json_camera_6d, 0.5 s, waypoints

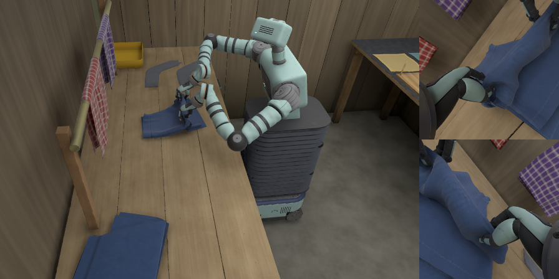R -156 -215 1807, -18 77 61, -94 4 -33, 4, tips 13 26 105, 18 42 105, 3 43 106. L -118 -104 1674, -3 75 66, 100 1 3, 0, tips 19 -47 98, 18 -60 105, 1 -50 106. Base. Camera 1893, 4 -75 -66
{"right": {"position": [-0.156, -0.215, 1.807], "rotation": [0.277, 0.636, -0.720, -0.944, 0.042, -0.326], "gripper": 0.004, "thumb": [0.013, 0.026, 0.105], "index": [0.018, 0.042, 0.105], "middle": [0.003, 0.043, 0.106]}, "left": {"position": [-0.118, -0.104, 1.674], "rotation": [-0.012, -0.657, 0.754, 1.000, 0.014, 0.028], "gripper": 0.000, "thumb": [0.019, -0.047, 0.098], "index": [0.018, -0.060, 0.105], "middle": [0.001, -0.050, 0.106]}, "base": [0.000, 0.000, 0.000]}

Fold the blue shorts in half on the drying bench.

{"right": {"position": [-0.144, -0.195, 1.826], "rotation": [0.277, 0.632, -0.723, -0.929, -0.016, -0.370], "gripper": 0.000, "thumb": [0.019, 0.067, 0.082], "index": [0.014, 0.016, 0.090], "middle": [0.005, 0.028, 0.097]}, "left": {"position": [-0.108, -0.086, 1.691], "rotation": [-0.012, -0.656, 0.754, 1.000, 0.013, 0.027], "gripper": 0.000, "thumb": [0.017, -0.066, 0.086], "index": [0.017, -0.039, 0.097], "middle": [0.004, -0.036, 0.099]}, "base": [0.000, 0.000, 0.000]}
